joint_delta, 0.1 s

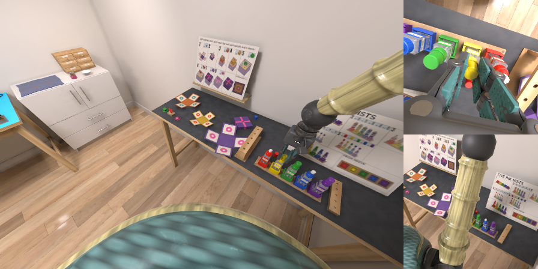R joints 158 13 0 133 -27 -26 46, 535 -271 132, 1 0 -100, 45 89 1, 18. Torso joints 594. Camera 128 16 623, 67 14 -73, 21 -98 0

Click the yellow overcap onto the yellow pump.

R500500500500500499500520
